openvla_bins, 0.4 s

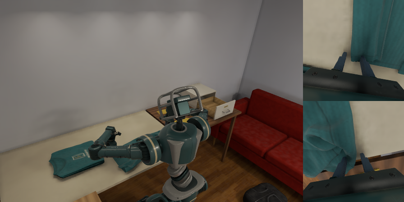R 157 262 1987, -5 89 46, -56 -40 73, 41. L -320 405 1665, -5 88 47, 57 41 -71, 41. Base. Camera 1944, 5 -89 -46

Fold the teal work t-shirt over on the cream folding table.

128 131 129 128 128 128 95 128 131 130 128 128 128 96 128 128 128
